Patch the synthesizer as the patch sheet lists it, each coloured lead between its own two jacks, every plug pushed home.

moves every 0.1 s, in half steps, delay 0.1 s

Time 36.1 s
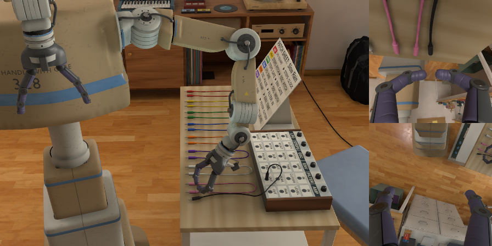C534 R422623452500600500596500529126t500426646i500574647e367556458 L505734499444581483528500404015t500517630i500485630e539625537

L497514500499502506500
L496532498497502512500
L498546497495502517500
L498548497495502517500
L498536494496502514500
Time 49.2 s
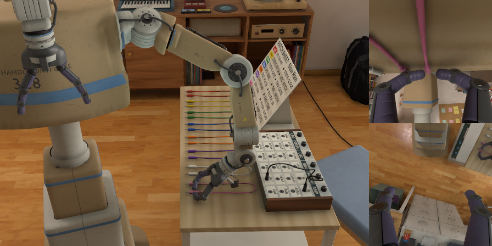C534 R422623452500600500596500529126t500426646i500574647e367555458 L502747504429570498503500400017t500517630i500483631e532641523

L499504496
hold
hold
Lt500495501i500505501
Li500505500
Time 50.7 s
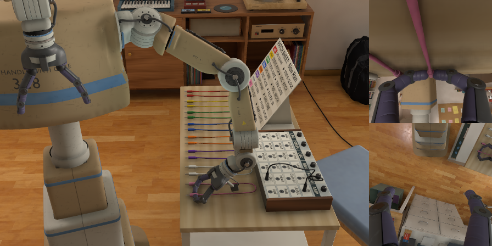C534 R422623452500600500596500529126t500426646i500574647e367555458 L502748503429571497504500400005t500511629i500489630e532642522

Lt500482487i500527479
L497496502500500497500
L498482501500500490500
L503462500501500482500t500483488i500526480
L520442499500500472500t500487491i500521485
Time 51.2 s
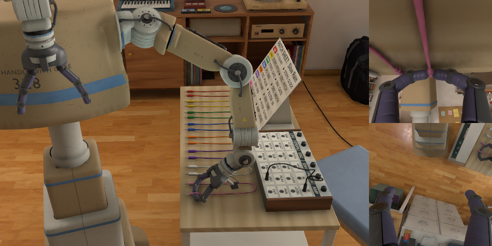C534 R422623452500600500596500529126t500426646i500574647e367555458 L503744503435576497504500400005t500511629i500489630e535636525

L542428497501500463500t500490494i500516490
L570420495503500456500t500489493i500518489
L592418493504502451500t500487491i500520486
L599420492503502449500t500485489i500523483
L601422491502500448500t500484488i500525481
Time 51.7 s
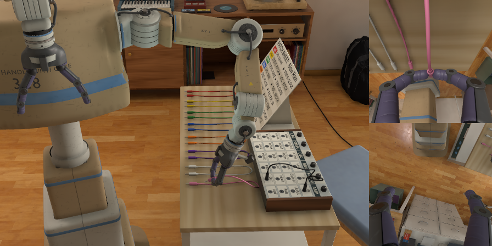C534 R422623452500600500596500529126t500426646i500574647e367555458 L524725501471596499503500400005t500511630i500490630e540617540

L599434490502500448500t500482486i500527478
L602442490503500446500
L599456490503500446500t500481486i500528477
L598468491505498445500
L598480491505498445500
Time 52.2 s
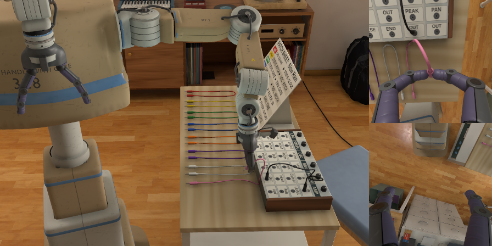C534 R422623452500600500596500529126t500426646i500574647e367555458 L550712499514599500503499400005t500511630i500489630e540613544

L597488489502500445500
L592496490502500445500
L592500493503500446500
L582508493502500452500
L567518495500500459500
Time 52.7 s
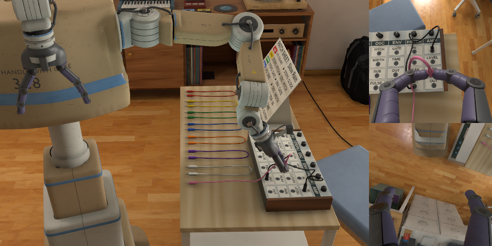C534 R422623452500600500596500529126t500426646i500574647e367555458 L579711496562578503504500400005t500511630i500489630e540617534

L544536498500500472500
L523552500500500484500
L509550498499500493500
L500536500
L497518502
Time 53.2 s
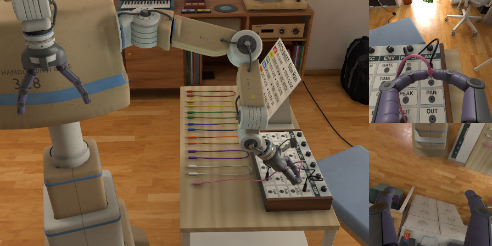C534 R422623452500600500596500529126t500426646i500574647e367555458 L586722496572569503504500400005t500511630i500489630e539624525

Lt500484489i500525482
Lt500487492i500520487
Lt500491494i500515491
Lt500491494
hold
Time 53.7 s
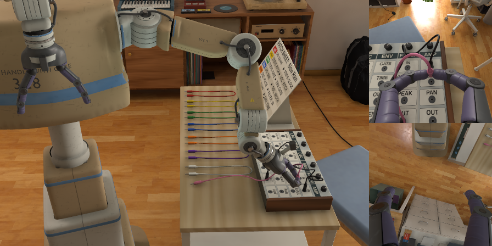C534 R422623452500600500596500529126t500426646i500574647e367555458 L586723496572569503504500400005t500511630i500489631e538625525

L493506501502500499500
L487518500
L487524500503500500500
L491520502
L493514501
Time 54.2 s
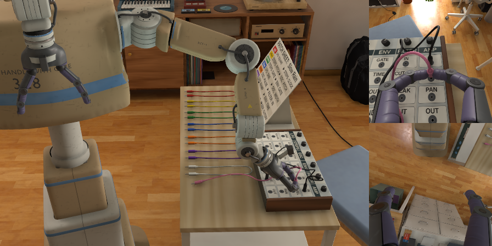C534 R422623452500600500596500529126t500426646i500574647e367555458 L585728496572569504504502400005t500511630i500489631e537629521

L496510501
L497508502
L498506501e495506484
Lt500490494i500516490e496504485
Lt500488492i500519487
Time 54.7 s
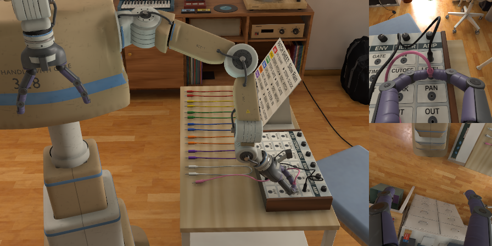C534 R422623452500600500596500529126t500426646i500574647e367555458 L584730496572569504504501400005t500511630i500489631e536630519

Lt500486491i500522485
Lt500484489i500524482
Lt500483487i500527479
L497500502t500481486i500529477
L497504502
